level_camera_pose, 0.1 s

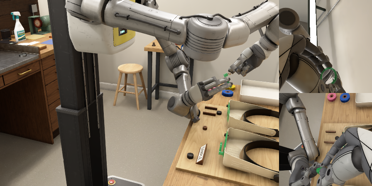R 333 342 966, -78 61 -15, 30 57 77, 0, tips 18 40 123, 19 62 124, 7 48 73, -11 45 65. L 321 382 946, 89 -45 0, 26 53 81, 30, tips 14 -25 134, 26 -71 135, 7 -71 135, -11 -45 61. Base. Camera 1466, 0 40 91, 100 0 0
R583585492422561485530557577000t500500500i500500500m500500500r500500500 L580595487589455500526553581030t500500500i500500500m500500500r500500500 B500500500

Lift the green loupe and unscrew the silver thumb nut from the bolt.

R583585491t500499500i500501500 L580595487590455500526553581015t501474492i497515496m499512495r500498499
